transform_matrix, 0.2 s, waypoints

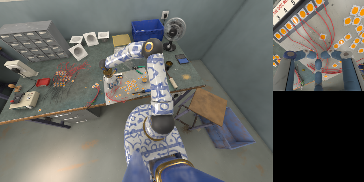R 476 242 797, 1 0 -100, -92 -40 -1, 14, tips 0 -15 133, 13 7 133, -13 7 132. Base. Camera 4 136 1480, 48 -11 -87, -22 -98 0
matrix: 0.402 -0.916 0.012 0.476 -0.916 -0.402 0.003 0.242 0.002 -0.012 -1.000 0.797; gripper: 0.014; thumb: 0.000 -0.015 0.133; index: 0.013 0.007 0.133; middle: -0.013 0.007 0.132
base: 0.000 0.000 0.000

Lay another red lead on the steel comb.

matrix: 0.079 -0.997 0.005 0.435 -0.997 -0.079 0.004 0.216 -0.003 -0.005 -1.000 0.795; middle: -0.013 0.007 0.133
